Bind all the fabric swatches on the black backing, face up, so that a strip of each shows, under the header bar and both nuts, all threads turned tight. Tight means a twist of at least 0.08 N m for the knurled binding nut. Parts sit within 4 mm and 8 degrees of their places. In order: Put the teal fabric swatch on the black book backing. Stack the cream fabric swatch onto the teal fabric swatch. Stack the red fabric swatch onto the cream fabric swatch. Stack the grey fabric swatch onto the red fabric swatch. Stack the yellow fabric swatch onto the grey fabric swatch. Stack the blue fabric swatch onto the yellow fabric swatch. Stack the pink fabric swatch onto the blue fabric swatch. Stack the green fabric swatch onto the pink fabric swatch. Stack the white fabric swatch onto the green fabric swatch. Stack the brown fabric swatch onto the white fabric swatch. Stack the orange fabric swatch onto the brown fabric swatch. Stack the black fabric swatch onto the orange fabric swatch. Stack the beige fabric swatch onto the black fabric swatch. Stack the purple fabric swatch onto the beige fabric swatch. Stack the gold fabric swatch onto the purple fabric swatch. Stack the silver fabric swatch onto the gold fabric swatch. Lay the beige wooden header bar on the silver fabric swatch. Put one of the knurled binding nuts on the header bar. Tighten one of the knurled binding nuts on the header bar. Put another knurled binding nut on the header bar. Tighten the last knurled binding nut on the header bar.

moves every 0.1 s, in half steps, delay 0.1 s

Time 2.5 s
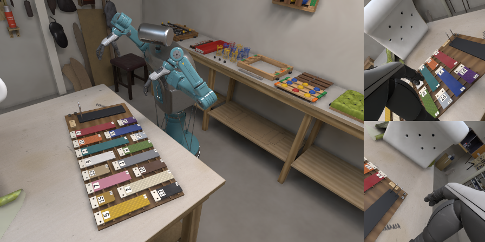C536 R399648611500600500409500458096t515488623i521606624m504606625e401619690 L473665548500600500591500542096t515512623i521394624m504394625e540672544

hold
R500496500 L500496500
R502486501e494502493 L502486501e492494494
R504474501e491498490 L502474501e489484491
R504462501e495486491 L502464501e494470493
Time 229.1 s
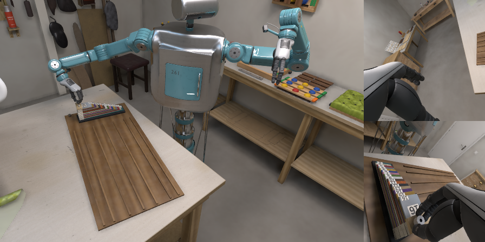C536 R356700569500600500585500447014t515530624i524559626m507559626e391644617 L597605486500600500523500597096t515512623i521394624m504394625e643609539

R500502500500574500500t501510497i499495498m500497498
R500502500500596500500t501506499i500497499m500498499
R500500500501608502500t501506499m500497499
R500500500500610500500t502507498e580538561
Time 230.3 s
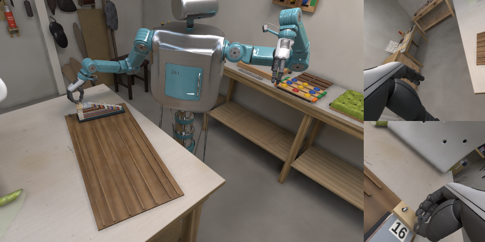C536 R356701570500600500406500466010t514533624i524558625m506559625e428673628 L597605487500600500523500597096t515512623i521394624m504394625e643609539

R498500501502610499500
R500498500502610499500
R500498500502610499500
R498500501502612499500
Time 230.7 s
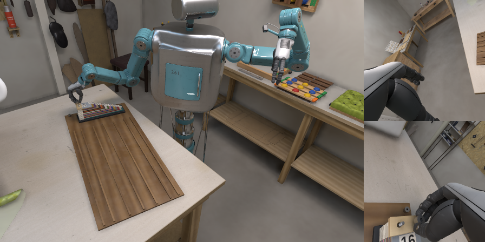C536 R356701570500600499410500544010t514532624i524557625m506558624e427682606 L597605487500600500523500597096t515512623i521394624m504394625e643609539

R496498501502612499500e490510347
R498498501502606499500e506498315
R503500497501586498500e506482336
R503500497501564498500e496474389
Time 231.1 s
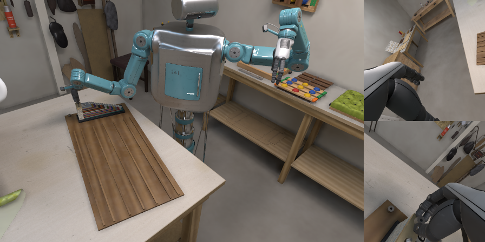C536 R355701570499600499469500595010t514533623i524558625m506559625e427681573 L597605486500600500523500597096t515512623i521394624m504394625e643609539

R501500498501534498500
R501500498501512498500
hold
hold
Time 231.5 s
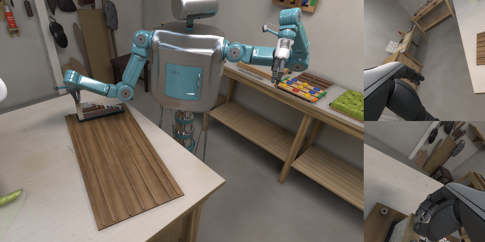C536 R355701570499600500479500598010t515533623i524558625m506559625e426679566 L597605487500600500523500597096t515512623i521394624m504394625e643609539

R501500498499496498500t501506499i499497499m500497499e506498490
R502500499499494498500t500502500i500499500m500499500e509498487
Rt500499500i500501500m500501500
R502498499500492500500t500498500i500501500m500501500
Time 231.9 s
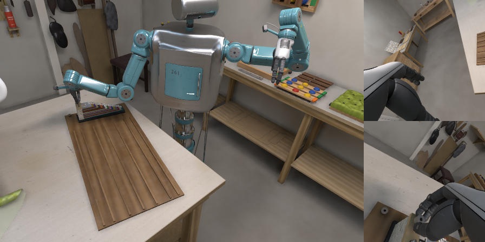C536 R355701570500600500477500597012t515532624i525559625m506560625e427679565 L597605487500600500523500597096t515512623i521394624m504394625e643609539

R501492498500480500500t500498500i500502500m500502500
R500486500500466500500t500497500i500502500m500502500
R500490500500442500500t500496500i500503500m500504500
R500496500500422500500t500498499m500503499
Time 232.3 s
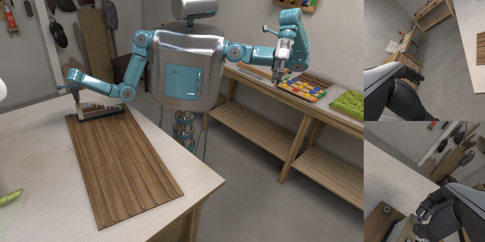C536 R356699570500600500453500588018t515529624i525562625m506563625e430682569 L597605486500600500523500597096t515512623i521394624m504394625e643609539

R500500500500406500500t500499500i499504500m500504500e533528580
R500500500500398500500t500499501
R498500501500394500500i499503500
R498500501500394500500
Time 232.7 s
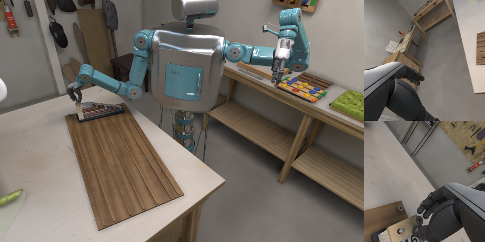C536 R356699570500600500406500534024t514527624i524566625m506566625e436686587 L597605487500600500523500597096t515512623i521394624m504394625e643609539

R500500500500394500500t501499500
R500500500498394501500
R498500501498394499500
R498500501499394498500
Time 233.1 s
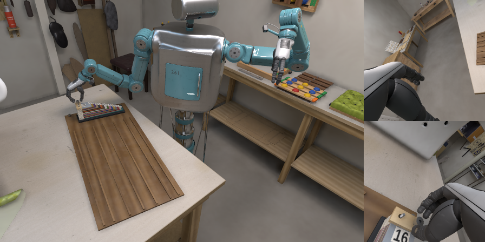C536 R356699569500600501409500459025t515527624i524567625m506567625e434684608 L597605487500600500523500597096t515512623i521394624m504394625e643609539

R498500501499392498500
R501500502498392499500
R499498502498394499500
R498500501498394499500e424450517
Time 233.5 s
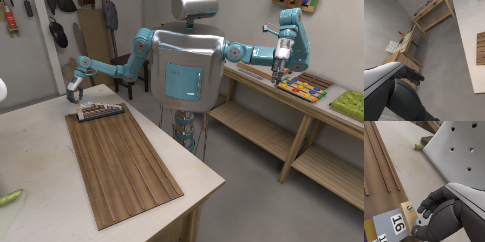C536 R356699570500600501465501406025t515527624i524567625m506567625e422673622 L597605487500600500523500597096t515512623i521394624m504394625e643609539

R498500501499394498500
R499498498500394500500
R500498500500394500500
R500498500498394501500e415418487
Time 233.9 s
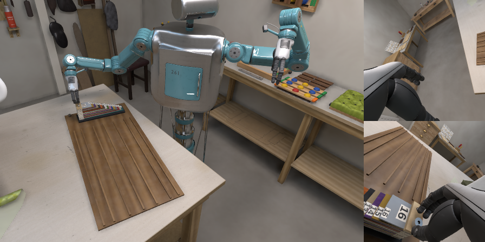C536 R356699569500600500550500413025t515527624i524567625m506567625e405662620 L597605487500600500523500597096t515512623i521394624m504394625e643609539

R500500500500400500500e418406488
R501502502500412500500e430412480
R500508500500432500500
R500512500500454500500e470464475
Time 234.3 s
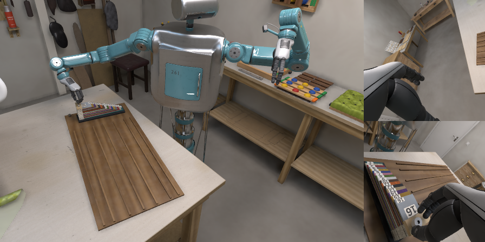C536 R356699570500600500587500451025t515527624i524567625m506567625e390645616 L597605487500600500523500597096t515512623i521394624m504394625e643609539

R500510500500476500500e484480486
hold
hold
hold
R498500501500504500500t500505500i500495500m500495500
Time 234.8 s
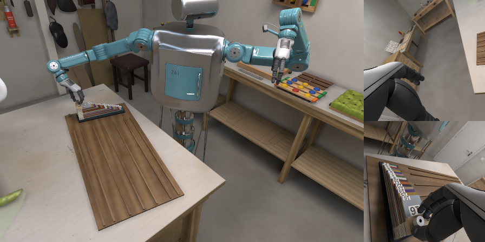C536 R356701570500600500592500461025t515527624i524567625m506567625e388642614 L597605487500600500523500597096t515512623i521394624m504394625e643609539

R497500503500506500500
R499500502500506500500t500505500i500495500m500495500
R500500500500506500500t500504500i500495500m500495500
R500500500500508500500t500499500i500495500m500495500
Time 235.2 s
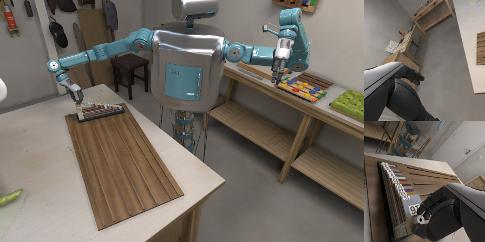C536 R355701570500600500591500458015t515531624i524562625m506561625e389643614 L597605487500600500523500597096t515512623i521394624m504394625e643609539

R500500500500508500500t500499500i500495500m500495500
R500500500500508500500t500502500i500499500m500499500
R498502501500510500500t500506499i499498499m500498499
R498502501500526500500t501511497i499497498m500496497
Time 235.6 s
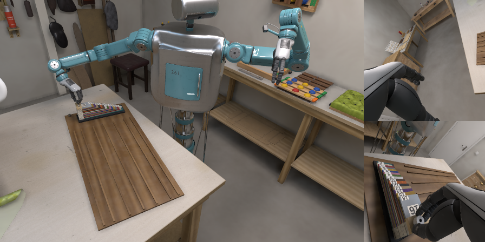C536 R355700570500600500588500452013t515531625i524558626m507559626e390644616 L597605487500600500523500597096t515512623i521394624m504394625e643609539

R500500500500548500500i499495498
R500500500500574500500t501507498i499496498
R500500500500596500500i499496499m499497499
R500500500500606500500
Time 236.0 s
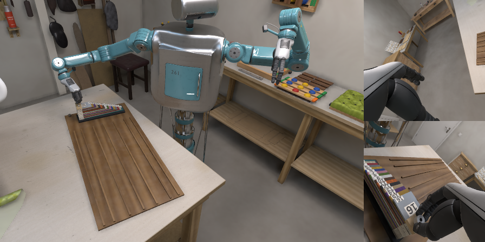C536 R355701570500600501553500415011t515532624i524558625m507558625e398650625 L597605487500600500523500597096t515512623i521394624m504394625e643609539

R500500500500610500500t501508498e581538560
R500500500500610500500i499495498m500496498
R500500500498610501500t502510497
R499500498498608501500
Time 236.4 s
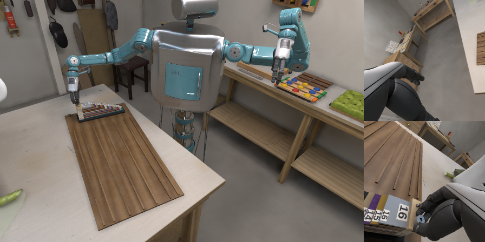C536 R355701570500600501486501401010t515533624i524558625m506558625e415658636 L597605487500600500523500597096t515512623i521394624m504394625e643609539

R499500498500608500500e563550497
R499500498500610500500
R499500498500610500500
R500500500500610500500
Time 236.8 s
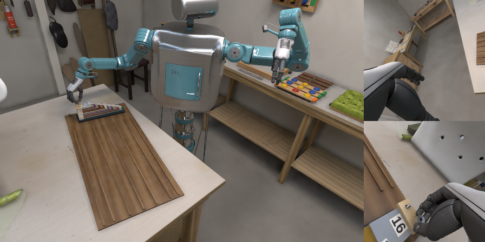C536 R355701570500600500414501449010t515533624i524558625m506558625e426669632 L597605487500600500523500597096t515512623i521394624m504394625e643609539

R498500501500610500500
R498500499500610500500
R499500498502610499500
R500500500502610499500
